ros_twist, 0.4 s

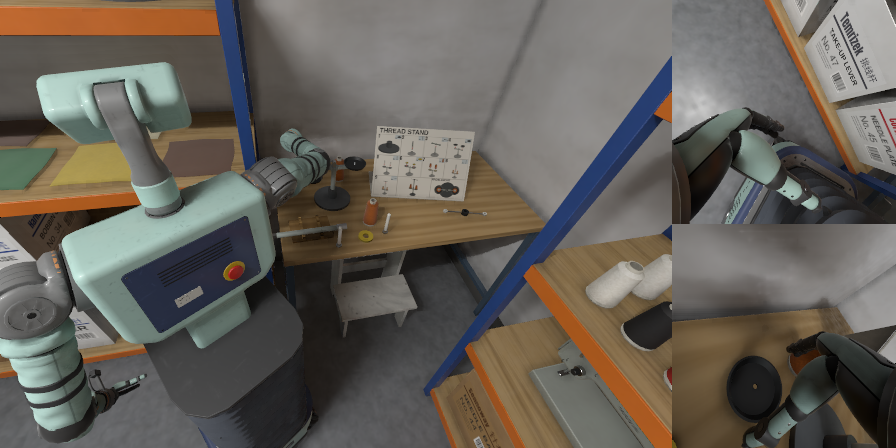R 440 -684 824, 0 -2 -100, -15 -99 2, 81, tips 13 -19 98, 17 95 102, 3 99 101. L 195 261 505, 6 -90 -43, -42 -42 81, 81, tips 13 10 103, 18 -89 104, 3 -89 105. Base. Camera -487 74 1657, 50 -51 -70, -67 -74 6

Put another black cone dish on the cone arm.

right_twist: {linear: {x: -0.002, y: -0.017, z: -0.025}, angular: {x: -0.01, y: 0.00, z: -0.16}}
right_gripper: {position: 0.081}
right_thumb: {thumb_x: 0.000, thumb_y: 0.000, thumb_z: 0.000}
right_index: {index_x: 0.000, index_y: 0.000, index_z: 0.000}
right_middle: {middle_x: 0.000, middle_y: 0.000, middle_z: 0.000}
left_twist: {linear: {x: 0.000, y: 0.000, z: 0.000}, angular: {x: 0.00, y: 0.00, z: 0.00}}
left_gripper: {position: 0.081}
left_thumb: {thumb_x: 0.000, thumb_y: 0.000, thumb_z: 0.000}
left_index: {index_x: 0.000, index_y: 0.000, index_z: 0.000}
left_middle: {middle_x: 0.000, middle_y: 0.000, middle_z: 0.000}
cmd_vel: {linear: {x: 0.000, y: 0.000}, angular: {z: 0.000}}
